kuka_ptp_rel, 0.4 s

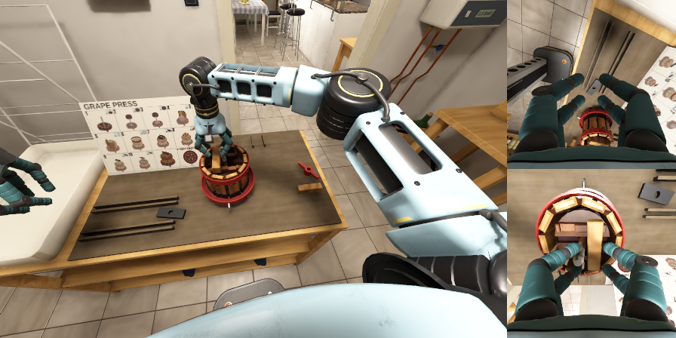R joints 100 8 -98 67 -79 86 153, 533 5 1074, 2 2 -100, 9 100 2, 31, tips 19 -23 131, 19 24 131, -19 24 131, -19 -23 131. L joints 107 81 -87 111 -81 107 45, 403 380 1152, 0 0 -100, 97 24 0, 20, tips 19 18 131, 19 -18 131, -19 -18 131, -19 17 131. Torso joints 770. Base. Camera 127 -16 1463, 60 -15 -79, -25 -97 0

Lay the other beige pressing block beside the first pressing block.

R: PTP_REL {A1 0.17, A2 20.73, A3 0.35, A4 21.46, A5 -1.82, A6 0.20, A7 -24.06}
R: GRIP(43.1)
L: PTP_REL {A1 -0.01, A2 -0.11, A3 -0.01, A4 -0.12, A5 -0.01, A6 0.01, A7 -0.01}
